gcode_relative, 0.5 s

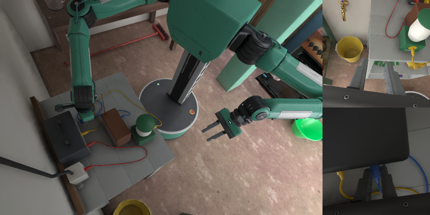R 708 -137 51, 15 -5 -99, -32 -95 0, 16. L 448 334 233, 63 -30 -71, -42 -91 1, 29. Base. Camera 833 242 923, -44 -16 -88, -63 76 18

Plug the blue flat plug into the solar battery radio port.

T1 G91 G1 X8.3 Y-2.8 Z-0.2 A0.0 B0.0 C0.0 S0.0
